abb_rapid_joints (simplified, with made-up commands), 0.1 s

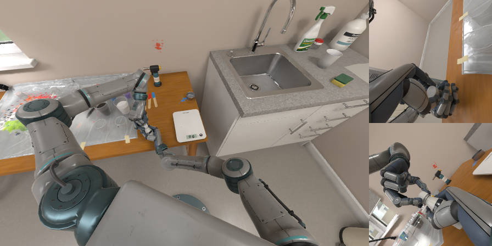R joints 55 -18 55 58 -83 62 38, 373 376 843, -11 99 11, 99 10 8, 0, tips 18 51 118, 21 64 122, 5 40 116, -12 54 117, -28 57 107. L joints 82 73 85 93 53 146 -54, 384 355 886, -7 -35 -93, 98 -17 -1, 19, tips 18 -28 122, 24 -63 123, 5 -63 122, -8 -28 64, -17 -31 56. Torso joints 810. Camera 116 27 1455, 52 21 -83, 37 -93 0
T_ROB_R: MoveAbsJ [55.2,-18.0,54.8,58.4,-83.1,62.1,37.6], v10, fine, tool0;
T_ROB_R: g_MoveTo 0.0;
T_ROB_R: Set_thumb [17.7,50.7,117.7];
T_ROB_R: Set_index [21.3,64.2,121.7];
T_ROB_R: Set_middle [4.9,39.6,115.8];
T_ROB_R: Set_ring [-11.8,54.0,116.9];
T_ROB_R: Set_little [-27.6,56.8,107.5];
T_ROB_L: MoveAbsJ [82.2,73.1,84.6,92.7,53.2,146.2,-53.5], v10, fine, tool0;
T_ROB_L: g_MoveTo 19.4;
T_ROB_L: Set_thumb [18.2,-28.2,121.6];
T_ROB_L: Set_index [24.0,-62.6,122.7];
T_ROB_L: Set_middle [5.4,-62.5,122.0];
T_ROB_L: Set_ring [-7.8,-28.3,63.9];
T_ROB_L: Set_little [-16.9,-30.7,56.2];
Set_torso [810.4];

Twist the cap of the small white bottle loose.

T_ROB_R: MoveAbsJ [55.1,-18.0,54.9,58.5,-83.1,62.3,37.4], v10, fine, tool0;
T_ROB_R: g_MoveTo 53.7;
T_ROB_R: Set_thumb [14.7,6.8,120.7];
T_ROB_R: Set_index [21.3,98.2,120.7];
T_ROB_R: Set_middle [4.9,84.6,121.8];
T_ROB_R: Set_ring [-12.8,80.0,119.9];
T_ROB_R: Set_little [-27.6,84.8,105.5];
T_ROB_L: MoveAbsJ [82.2,73.1,84.7,92.7,53.3,146.2,-53.4], v10, fine, tool0;
T_ROB_L: g_MoveTo 4.4;
T_ROB_L: Set_thumb [19.2,-42.2,117.6];
T_ROB_L: Set_index [22.3,-54.4,120.6];
T_ROB_L: Set_middle [6.1,-55.6,120.0];
T_ROB_L: Set_ring [-8.0,-28.5,62.7];
T_ROB_L: Set_little [-16.8,-30.4,56.6];
